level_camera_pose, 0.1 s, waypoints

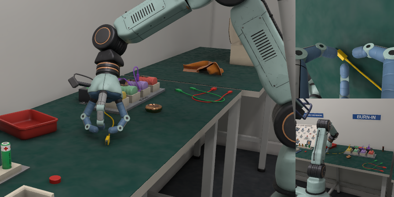R -104 355 993, -2 84 -54, 5 54 84, 31, tips 0 -23 133, 21 12 133, -20 12 133. Base. Camera 381, 1 26 97, 100 -3 0
R474589498498584446505554584031t500500500i500500500m500500500 B500500500

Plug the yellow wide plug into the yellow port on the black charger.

R477591498498584446505554584023t500502500i497499500m503498500
